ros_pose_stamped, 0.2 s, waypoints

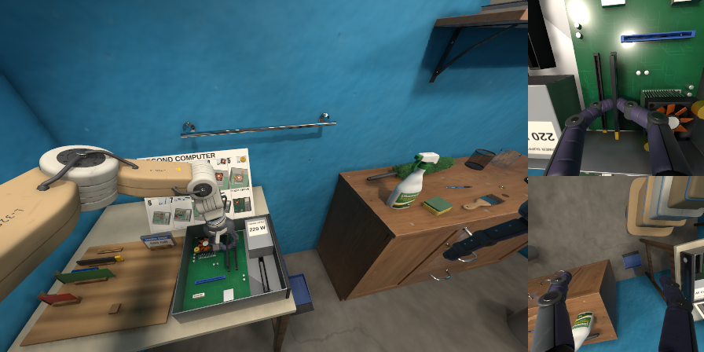R 299 -365 1109, 0 0 -100, 0 100 0, 126, tips 0 -74 146, 0 74 147. L 430 178 823, 2 -7 -100, -29 95 -7, 0, tips 0 7 145, 0 -9 145. Base. Camera 107 8 1394, 79 9 -61, 11 -99 0
right_pose: {position: {x: 0.2993, y: -0.3650, z: 1.1087}, orientation: {x: 0.000, y: -1.000, z: 0.000, w: 0.001}}
right_gripper: {position: 0.1261}
right_thumb: {thumb_x: 0.0000, thumb_y: -0.0744, thumb_z: 0.1461}
right_index: {index_x: 0.0000, index_y: 0.0737, index_z: 0.1467}
left_pose: {position: {x: 0.4303, y: 0.1784, z: 0.8227}, orientation: {x: -0.149, y: 0.988, z: -0.035, w: 0.003}}
left_gripper: {position: 0.0000}
left_thumb: {thumb_x: 0.0000, thumb_y: 0.0072, thumb_z: 0.1447}
left_index: {index_x: 0.0000, index_y: -0.0088, index_z: 0.1453}
base: {forward: 0.0000, left: 0.0000, turn_left: 0.000}

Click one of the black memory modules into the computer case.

right_pose: {position: {x: 0.2994, y: -0.3649, z: 1.1088}, orientation: {x: 0.000, y: -1.000, z: 0.001, w: 0.001}}
right_index: {index_x: 0.0000, index_y: 0.0736, index_z: 0.1468}
left_pose: {position: {x: 0.4301, y: 0.1784, z: 0.8177}, orientation: {x: -0.149, y: 0.988, z: -0.035, w: 0.003}}
left_thumb: {thumb_x: 0.0000, thumb_y: -0.0135, thumb_z: 0.1324}
left_index: {index_x: 0.0000, index_y: 0.0228, index_z: 0.1249}
